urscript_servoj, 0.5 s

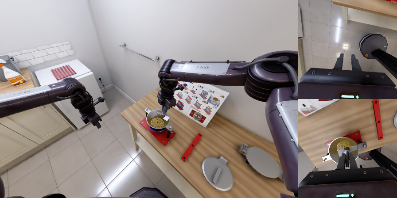R joints 107 10 -120 76 -68 23 31, 555 -56 231, 0 0 -100, -83 -56 0, 11. L joints 101 65 -115 103 -74 1 -88, 453 341 176, 0 -1 -100, -57 -82 0, 24. Torso joints 881. Base. Head 4 45. Camera 139 9 735, 71 5 -71, 7 -100 0
servoj([1.8721, 0.1812, -2.0873, 1.3177, -1.1923, 0.4001, 0.5455]) # right
rq_move(229) # right
servoj([1.7550, 1.1280, -2.0037, 1.7909, -1.2859, 0.0192, -1.5321]) # left
rq_move(200) # left
set_torso([0.881])
set_base([0.000, 0.000, 0.0000])
set_head([0.0745, 0.7805])

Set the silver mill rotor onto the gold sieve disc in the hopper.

servoj([1.7487, 0.0755, -2.0891, 1.1857, -1.1558, 0.3500, 0.5490]) # right
rq_move(255) # right
servoj([1.7574, 1.1290, -2.0024, 1.7953, -1.2889, 0.0191, -1.5290]) # left
set_base([0.000, 0.000, 0.0002])
